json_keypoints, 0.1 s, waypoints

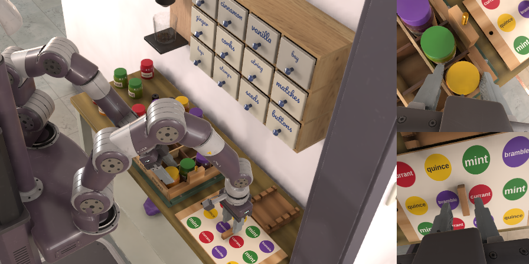R 391 -388 58, 1 1 -100, 0 -100 -1, 36. L 345 -132 72, 39 -39 -83, -70 -71 0, 58. Base. Camera -298 -1073 1357, 45 56 -70, 81 -59 4
{"right": {"points": [390.8, -388.9, 178.1, 391.6, -360.2, 58.3, 391.3, -416.1, 57.9]}, "left": {"points": [298.0, -85.0, 171.9, 317.8, -159.4, 72.0, 372.2, -103.9, 71.7]}, "base": [0.0, 0.0, 0.000]}

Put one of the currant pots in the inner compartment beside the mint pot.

{"right": {"points": [390.7, -388.6, 178.5, 391.5, -359.9, 58.7, 391.2, -415.7, 58.3]}, "left": {"points": [297.7, -85.0, 186.7, 317.8, -159.5, 86.9, 372.1, -103.9, 86.7]}, "base": [0.0, -0.1, 0.000]}
